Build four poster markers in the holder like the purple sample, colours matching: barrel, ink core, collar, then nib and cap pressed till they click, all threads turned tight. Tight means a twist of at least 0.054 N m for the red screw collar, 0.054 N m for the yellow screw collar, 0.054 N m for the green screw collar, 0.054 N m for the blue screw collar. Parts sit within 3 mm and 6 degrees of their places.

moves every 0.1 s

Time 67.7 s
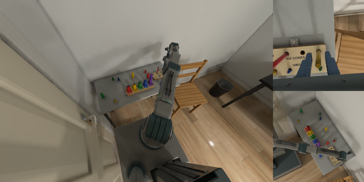C555 R583672454496599509592500538028e558606365 E481555

hold
R500500500
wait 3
R500489500
R500476500
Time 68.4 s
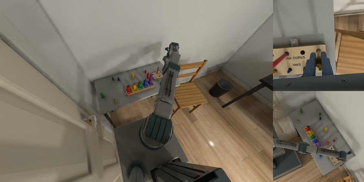C555 R583672454496600509592500538011e558606365 E481555

R499457499
R496448497
R491452493
R484466488
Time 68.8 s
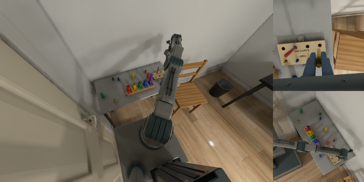C555 R582654453496599510592500538011e558592363 E481555

R481474485
R477477482
R467480474e495443475
R456484466
